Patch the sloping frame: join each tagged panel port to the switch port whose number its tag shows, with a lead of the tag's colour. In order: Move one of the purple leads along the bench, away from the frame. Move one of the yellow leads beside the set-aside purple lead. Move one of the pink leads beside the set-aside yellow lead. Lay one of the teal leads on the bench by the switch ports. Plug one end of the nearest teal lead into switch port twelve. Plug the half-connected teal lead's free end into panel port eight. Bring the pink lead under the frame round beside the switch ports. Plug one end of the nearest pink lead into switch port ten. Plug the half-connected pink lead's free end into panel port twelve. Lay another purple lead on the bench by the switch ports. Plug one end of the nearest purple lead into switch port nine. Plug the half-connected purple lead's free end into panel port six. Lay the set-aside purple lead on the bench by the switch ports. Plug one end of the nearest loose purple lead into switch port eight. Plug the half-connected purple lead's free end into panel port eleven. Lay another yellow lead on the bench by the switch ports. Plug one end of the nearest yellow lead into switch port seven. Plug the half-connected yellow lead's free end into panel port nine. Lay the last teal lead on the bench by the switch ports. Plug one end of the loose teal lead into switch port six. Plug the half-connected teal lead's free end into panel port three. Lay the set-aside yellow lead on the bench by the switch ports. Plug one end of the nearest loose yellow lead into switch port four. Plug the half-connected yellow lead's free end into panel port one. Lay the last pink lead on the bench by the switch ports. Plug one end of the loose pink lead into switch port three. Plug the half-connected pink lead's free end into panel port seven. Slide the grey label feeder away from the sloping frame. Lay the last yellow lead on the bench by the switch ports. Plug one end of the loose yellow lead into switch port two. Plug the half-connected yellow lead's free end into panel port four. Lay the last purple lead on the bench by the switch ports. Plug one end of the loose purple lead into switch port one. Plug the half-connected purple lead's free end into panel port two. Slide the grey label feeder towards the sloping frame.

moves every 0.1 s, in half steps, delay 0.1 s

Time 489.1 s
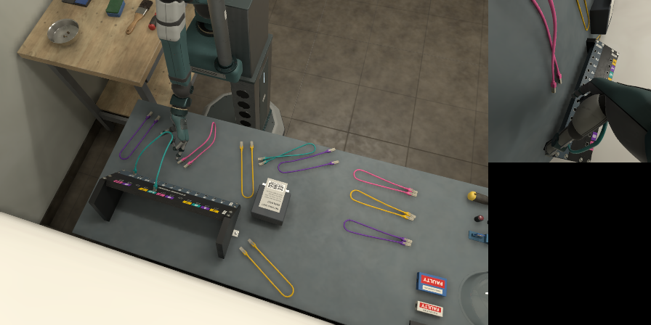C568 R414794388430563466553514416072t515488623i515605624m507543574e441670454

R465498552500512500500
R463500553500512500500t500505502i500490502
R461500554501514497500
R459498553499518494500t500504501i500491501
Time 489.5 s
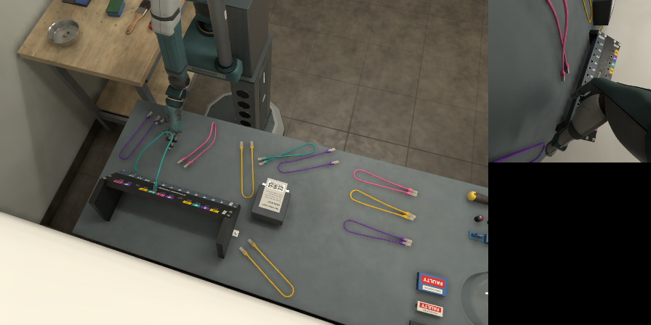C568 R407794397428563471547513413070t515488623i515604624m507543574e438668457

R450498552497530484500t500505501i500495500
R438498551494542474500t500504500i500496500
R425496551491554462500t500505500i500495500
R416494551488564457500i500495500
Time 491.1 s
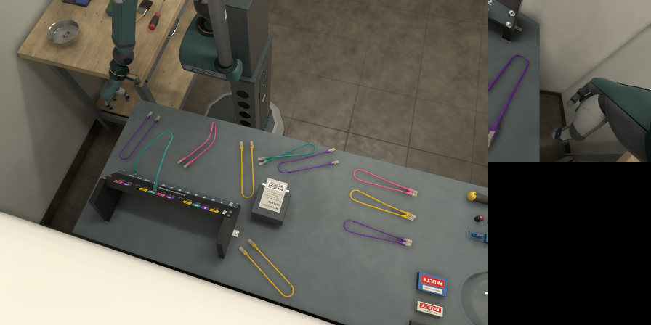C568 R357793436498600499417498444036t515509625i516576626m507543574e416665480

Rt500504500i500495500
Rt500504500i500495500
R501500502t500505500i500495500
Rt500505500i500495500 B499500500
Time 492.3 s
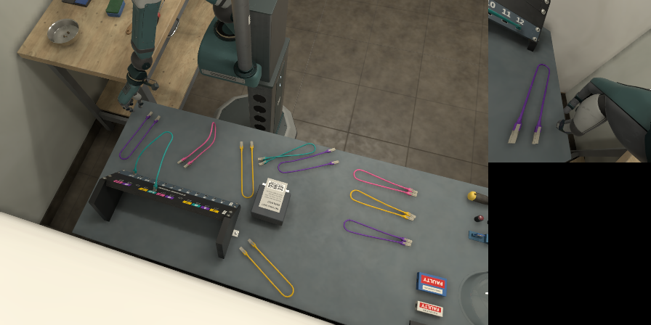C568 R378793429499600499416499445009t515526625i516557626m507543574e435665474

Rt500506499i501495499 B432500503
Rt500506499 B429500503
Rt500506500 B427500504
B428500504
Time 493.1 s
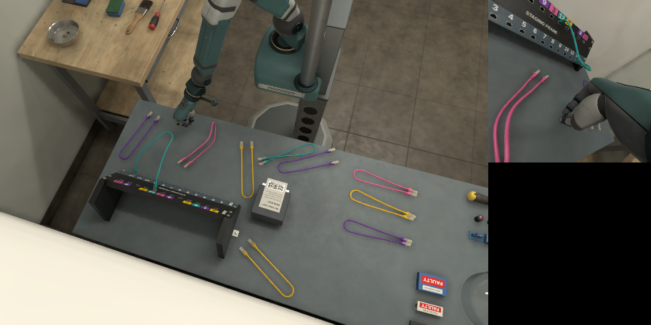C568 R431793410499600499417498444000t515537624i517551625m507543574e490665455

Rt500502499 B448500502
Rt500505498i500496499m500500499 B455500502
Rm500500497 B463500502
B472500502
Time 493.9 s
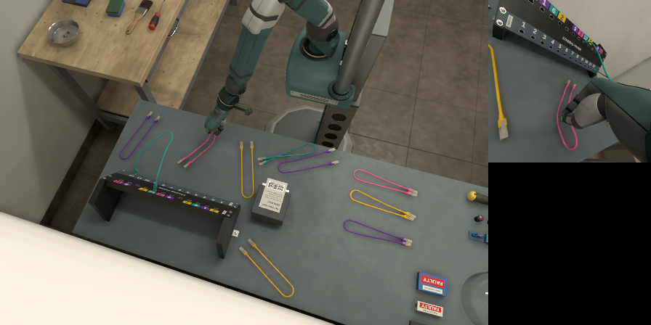C568 R461793399499600499418498443000t515540624i517551625m507543571e519665445

hold
Ri500498499
hold
Ri500499500m500500501
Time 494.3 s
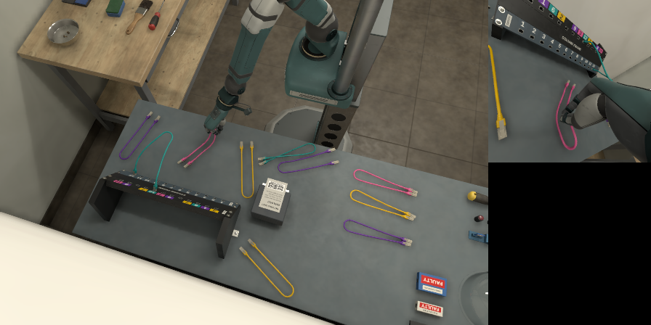C568 R461793400499600499418498443000t515539624i517550625m507544569e519665445

Rt500504499m500499502
Ri500501500
Rt501506498i501498499m500500501
Rm500500499
Rt500504499i500501500m500501500
R501502502497504499500i500501500m500500501
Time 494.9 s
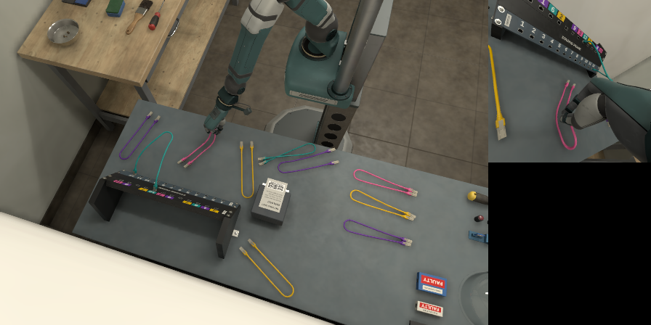C568 R460793400499600499418499443000t515539624i518549625m507544570e519665445

R500504504491514495500t500504499
R502510508487524491500t500504499
R503516512481534487500t500503499i500502500m500500501
R503524512481532487500m500500501
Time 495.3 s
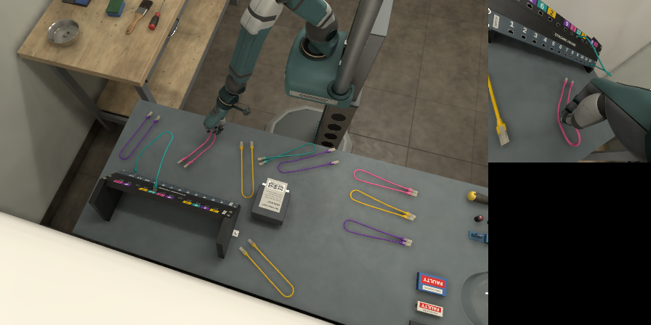C568 R461795400503600492412499453000t514538625i518549625m507544571e518666445

R502532508488522493500
R500536504494510496500
R499536503
R499524503
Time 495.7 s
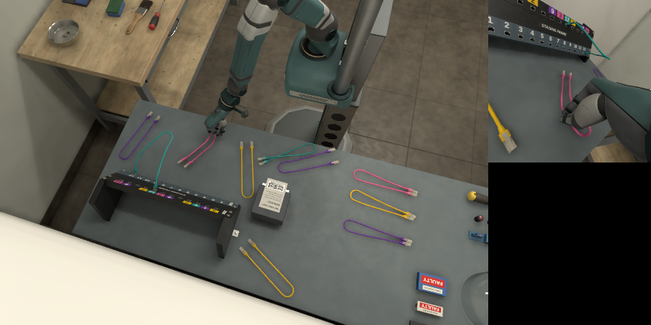C568 R461801401506598483406500466000t514538625i518549625m507544572e514669443

R501512502
hold
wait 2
R498500501
R488500503500502500500
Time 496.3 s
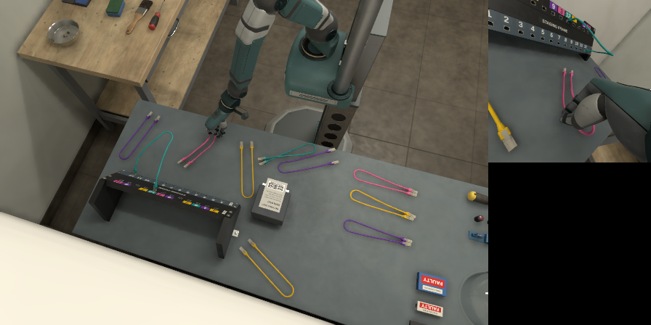C568 R461804401506598483406500466000t514538625i518549625m507544572e512671442

R479502508
R473504508503502501500
R469506510
R469506510503502501500
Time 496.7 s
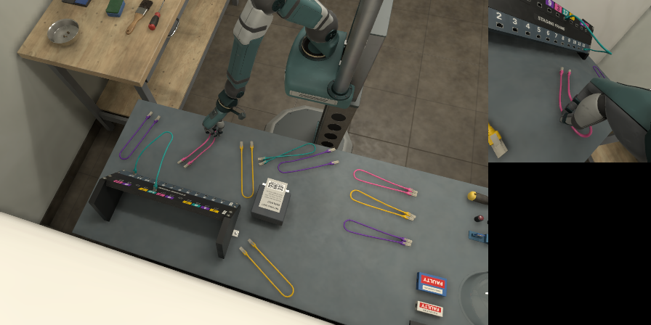C568 R458804402506599484406500467000t514538625i518549625m507544572e510672442

R469508510501502502500
R471510509501502502500t501510496i501494497m500500499
R473514508501504502500t502515495i502489495m500500497
R473516508t502516495i502489495
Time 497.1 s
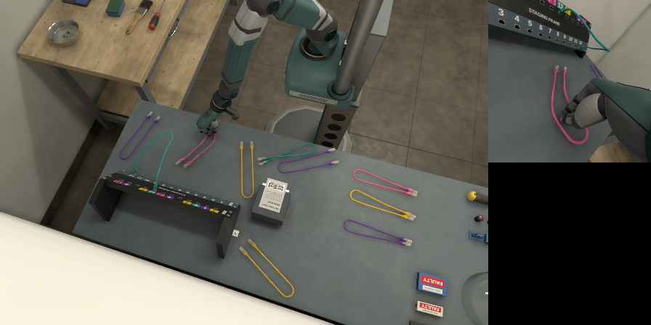C568 R452806404505599485405500468000t514538625i518549625m507544572e507675443

R472514507500504500500i501490495m500500497
R470508507500504500500i500490495m500500497
R471498509500504500500t502514495m500500497
R479478508m500500497
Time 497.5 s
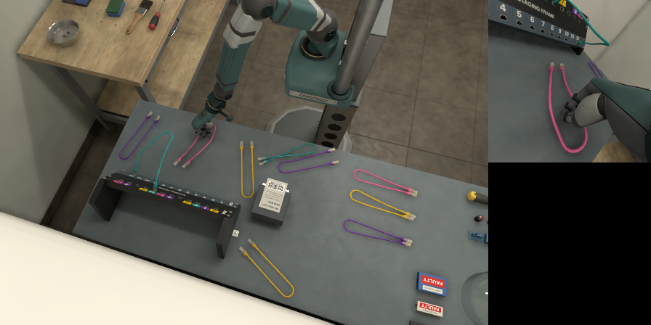C568 R446809405504599485404500471000t515542624i521549625m507544568e503678443

R488458503500502500500i496488495m500500497
R496452502i496492497m500500497
R499458503t503500500i496500500m500500497
R498476501t505498501i499501500m500501499
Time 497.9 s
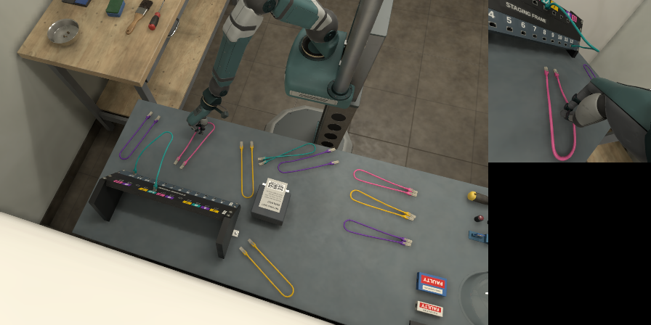C568 R443802406504599485404500473000t510547622i519546624m507544564e506674446

Rt505495502i499505502m500500504
Rt505497501m500500507
Rt505498501m500499508
Ri500504501
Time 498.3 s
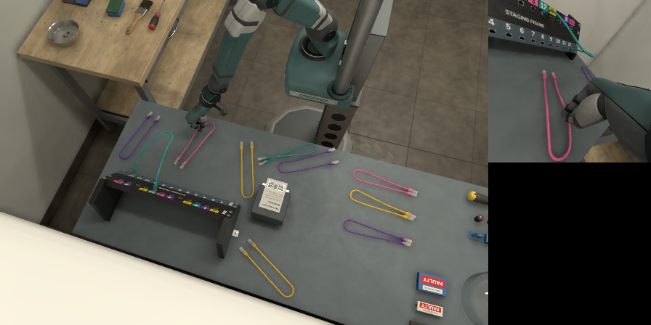C568 R442799406504599485404500473000t509544623i519547625m507544567e508672447

Rt504499500i500503501m500500503
hold
Ri500504501
Rt504500500i501501500
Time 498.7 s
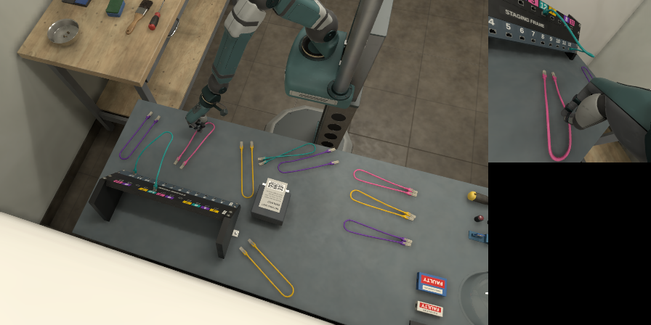C568 R442799406504599485404500473000t509544622i519548625m507543572e508672447

R500498500i502501500m500500499
R500484500t503497501i501505502
R500468500498500501500t503489501i500514503m500500501
R495462494490508502500t503483501i499521503m500500503
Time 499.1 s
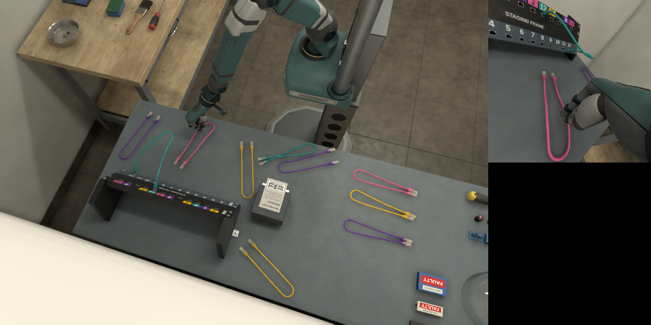C568 R442798406504599485404500473000t509543622i520546624m507544571e508672447

R489470485480518505500t502484501i499519502
R478494473464530508500t501490500i498515500
R469522462450538510500t501497501i499505499
R461540454436542510500i498501499
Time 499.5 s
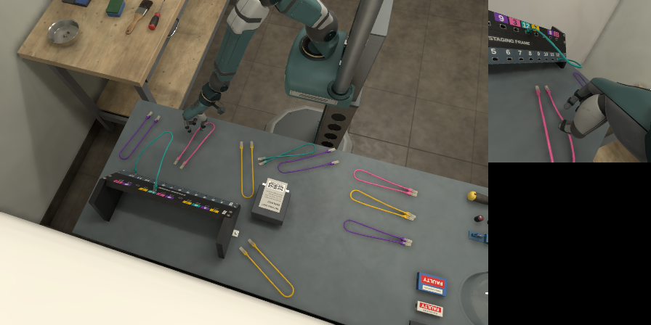C568 R439793401496594467401492489015t512526623i519568627m507543574e510670447

R459546451429542509500t501501501i498498499
R461544454428538507500t501501500
R463542458429530505500t501501500
R469538462438524505500t501501500i499499499
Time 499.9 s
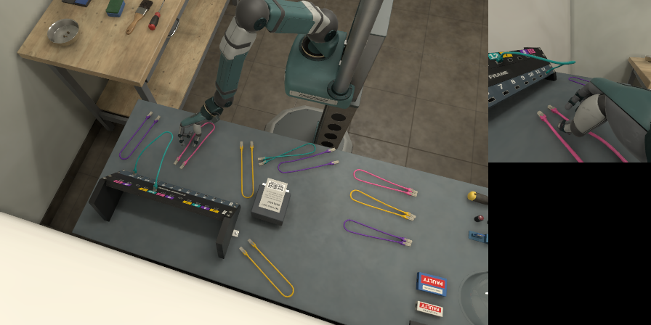C568 R431800391480572434402490518014t513526624i517567626m507543574e499685439

R475532470449516504500
R481522478461510503500t501501500
R487516486474506501500
R493508494487504500500i499500500
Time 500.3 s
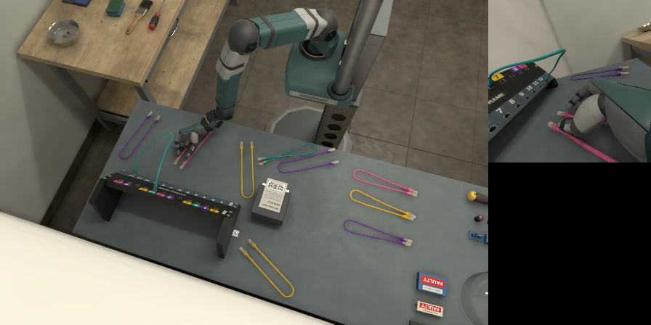C568 R425805384469543415406498533013t514527624i516566625m507544574e492702433

hold
R498498501498500501500
hold
hold
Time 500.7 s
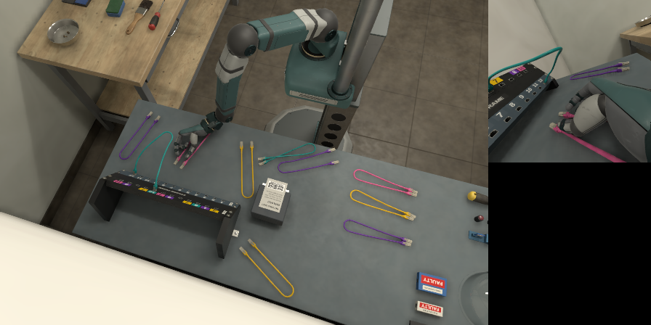C568 R424806383468538413406500535012t515528624i515566625m507544574e491705433

R488504497498500501500
R477510493496502502500
R480516494
R488518497498502501500
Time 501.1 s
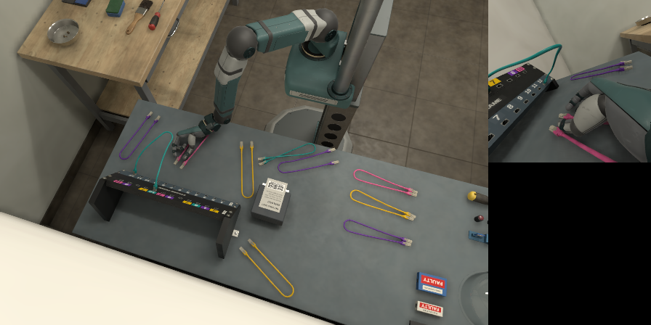C568 R421807381467536413406500535012t515528624i515566625m507544574e490707432

R496516500
R498514501
R498508501500500500500
hold
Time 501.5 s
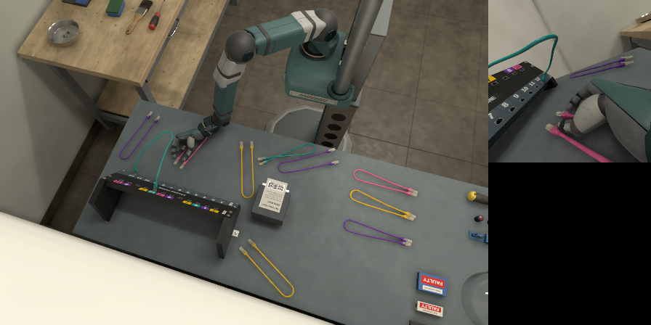C568 R420810381467535413407500536012t515528624i515566625m507544574e489711432

Ri500499500
Rt500505499i501495499m500500499
Rt500510498i501490498m500500497
Rt501515496i502486496
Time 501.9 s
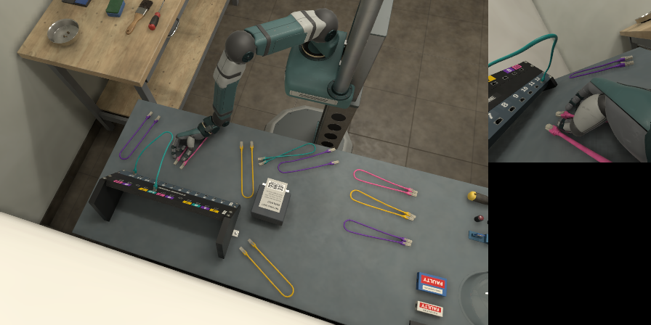C568 R420810381467535413407500536009t516529624i516564625m507543574e489711432

Ri502488496m500500497
Rt500508498i501492498m500500497
Rt500509497i501491497m500500497
Rt500508498i501492498m500500497
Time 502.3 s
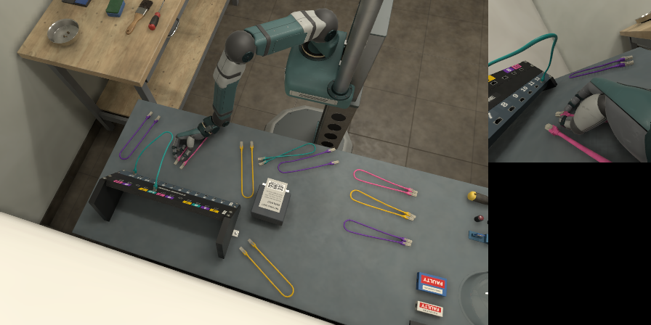C568 R420810381467536413407500536002t516534623i516558624m507544570e489711432

Rt500507498i501494498m500500497
Rm500500497
Rm500500497
Rm500500497
hold
Rm500500497
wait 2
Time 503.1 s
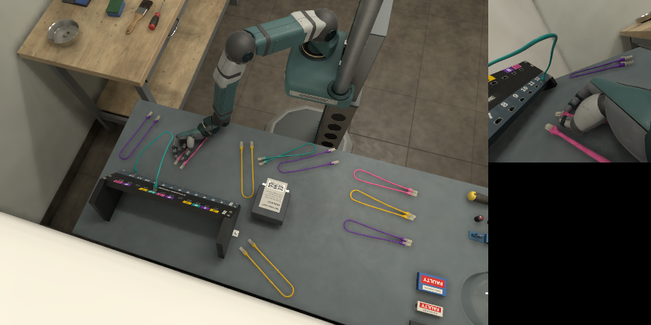C568 R420810381467536413407500536002t516534623i516558624m507544565e489711432

R500492500
R500484500
R494474496502500499500t500505499i501496499m500501499
R484468490508498498500t500503500i500497500
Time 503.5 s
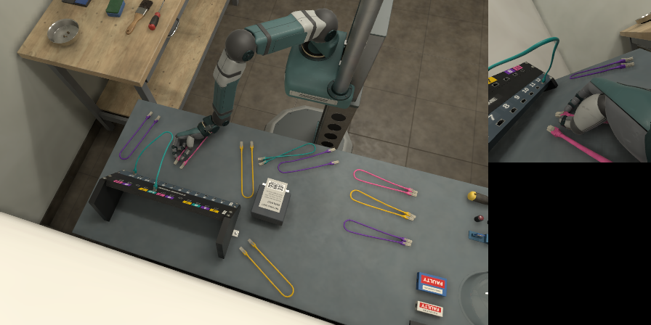C568 R420809381467536413407500536002t516534623i516558624m507544564e489710432

R469462481516496497500
R457460474522494496500t500504499i500496499
R451458470524494495500t500506499i501494498
R449458471523492493500t500507498i501493498
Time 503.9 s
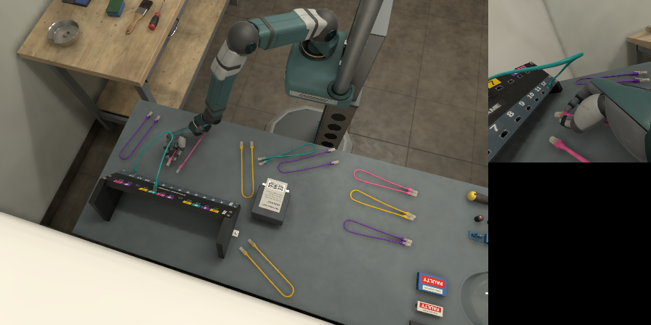C568 R413801377471547417405498532003t515534624i516559625m507545563e491703433

R450458468523492493500t501509497i502491497
R452462468522492494500t501510497i502490497
R463474464516492497500t501511497i502488496
R475488465508494498500t502512496i502487495
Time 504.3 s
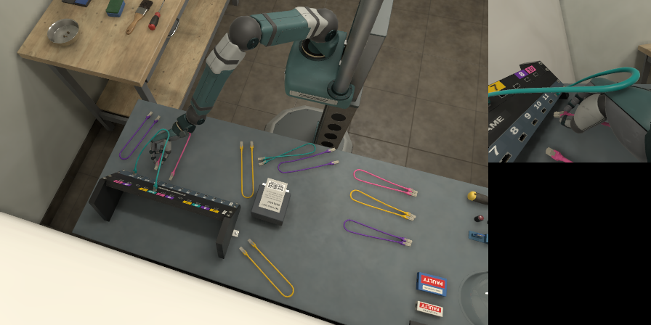C568 R403794370477560424404497527002t515536623i516559625m507545563e493699434

R485496467503496501500t501511497i501489496
R490498474500496500500t501506498i501493498
R495500485500498500500t500505499i500495499
Rt501505499
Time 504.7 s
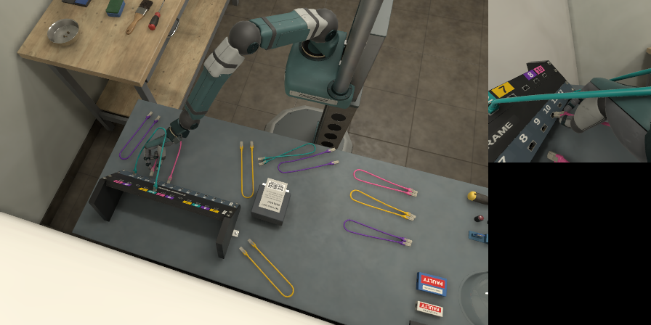C568 R401793364480562424403497523002t515535624i516559625m507545563e493701432

Rm500499501
Ri501493498
hold
hold
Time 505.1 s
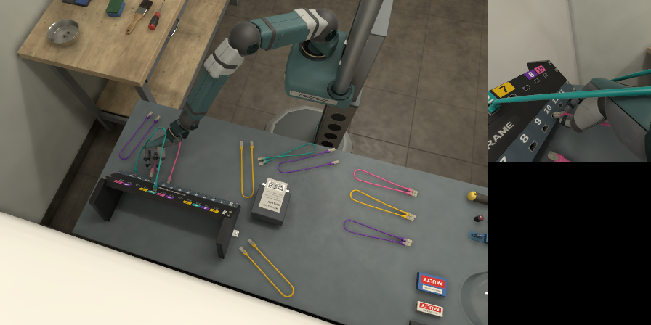C568 R400793364480562424403497523002t515535624i516559625m507544563e492702432

R497502504497504495500
R495504504497506488500
R496508500498504490500
R497508495499502494500
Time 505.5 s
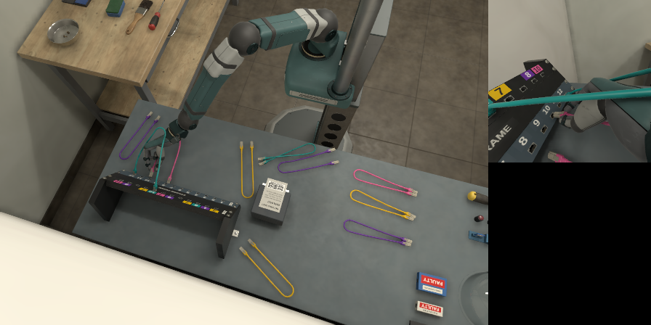C568 R400794364481562424403502526002t515535624i516559625m507544563e492702432

R497506495
hold
hold
hold
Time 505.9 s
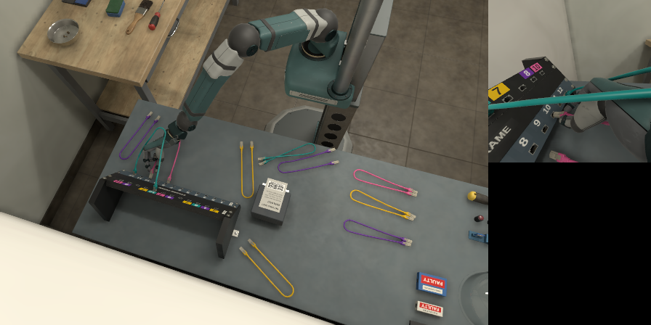C568 R399795363482562424404504526002t515535624i516559625m507544563e492703431

R500500500
R501502497500498504500
R500504496501496506500
hold
R499500498501498502500
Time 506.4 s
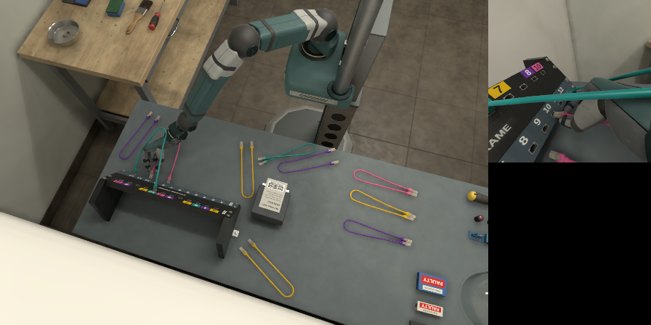C568 R399795363481562424403501525002t515535624i516559625m507544563e492704431

hold
R501500502500500500500
hold
R498500501
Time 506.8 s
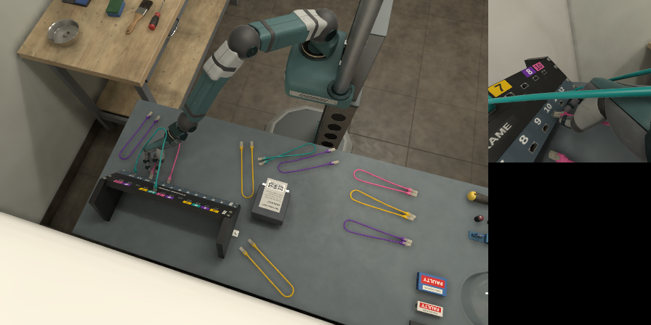C568 R399796362481562424403500525002t515535624i516559625m507544563e492704431

R497502499
hold
hold
hold
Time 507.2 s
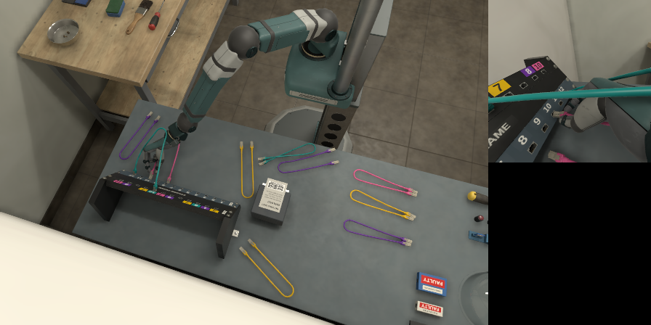C568 R399796362481562424403501525002t515535624i516559625m507544563e492705431

R499498498
hold
hold
hold
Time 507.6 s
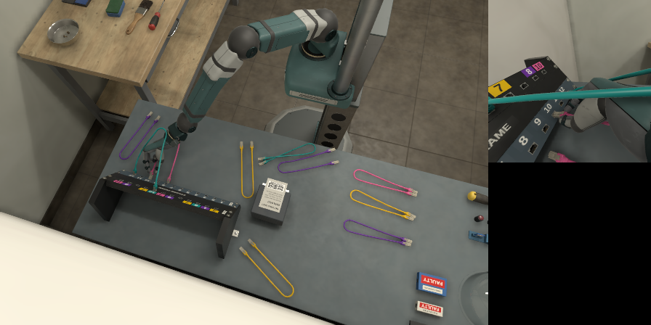C568 R399796362481562424403501525002t515535624i516559625m507544563e492705431

hold
hold
hold
hold
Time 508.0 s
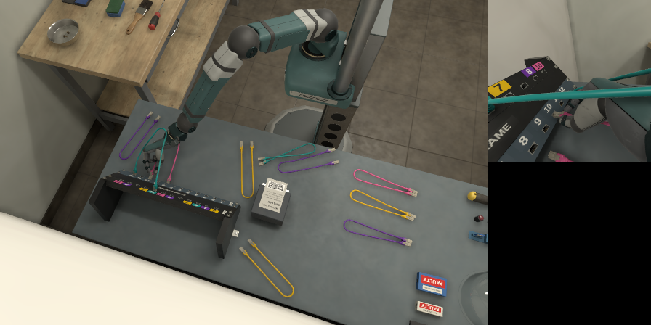C568 R399796362481562424403501525002t515535624i516559625m507544563e492705431

R500500500
hold
R499502498
hold
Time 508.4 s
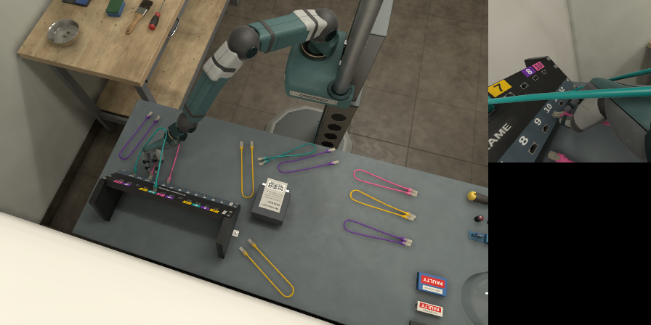C568 R399796362481562424403501525002t515535624i516559625m507544563e492705431

hold
hold
hold
R497498499511496495500
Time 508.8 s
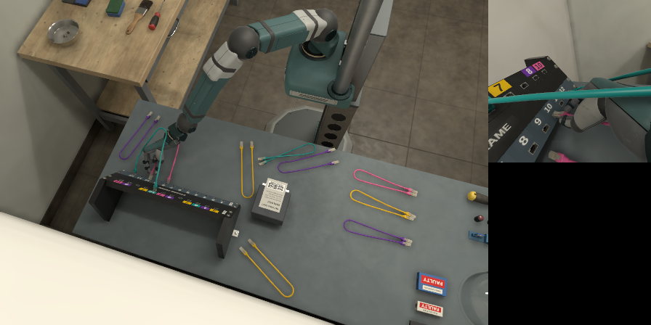C568 R399796362481562424403501525002t515535624i516559625m507544563e492705431

R495494498523492492500
R492490497525490488500t501507498i501493498
R492490497525488488500t501506498
R491492495525488488500
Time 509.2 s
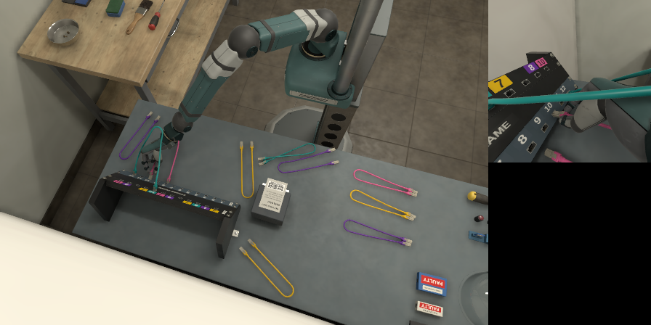C568 R398796362486570430402502521002t515535624i516559625m507544563e492704431

R493492494523488487500
R493494494519490489500
R496496495514492493500
R496498497507496497500
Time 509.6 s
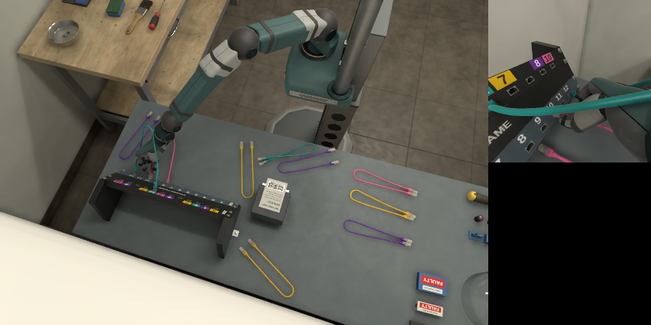C568 R397794361498581442401508514002t515535624i516558625m507544563e491706430

R499498498504498498500
R501500497
R501502497500500500500
R501500497
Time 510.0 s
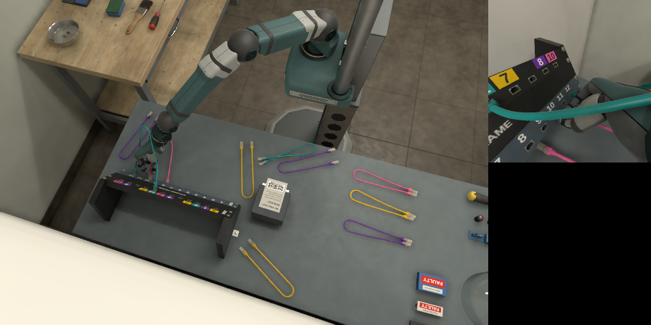C568 R397794360502584446401510511002t515535624i516558625m507544563e491708430

R501500497
hold
hold
hold
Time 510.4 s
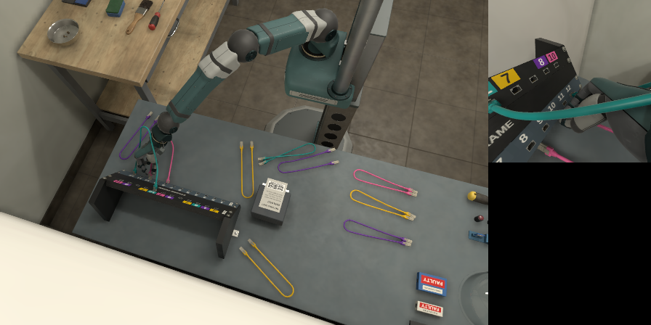C568 R397794360502584446401510511002t515535624i516558625m507544563e491708430

Ri501495498
Rt500502499i500498499
Rt500499500i500501500
Rt500497500i500503500
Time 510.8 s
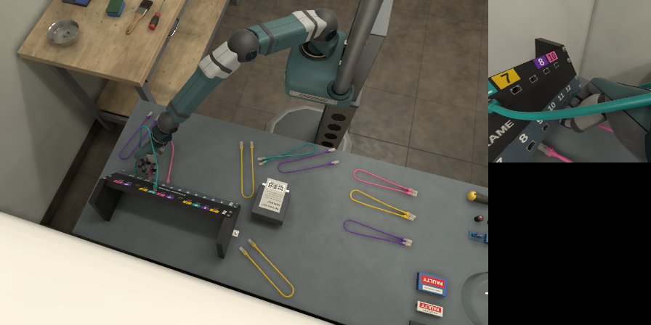C568 R397794360502584446401510511002t515535624i516559625m507544563e491708430

Rt500497500
hold
Ri499502500m500500502
hold
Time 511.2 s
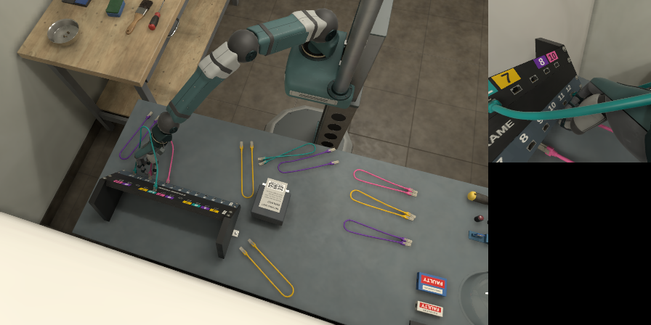C568 R397794360502584446401510511006t515532624i516561625m507544564e491708430

Rt500499500m500499507
R502502504493506503500t500499501i500501500m500500505
R503504507482512509500m500500503
R505504511475516512500m500500502
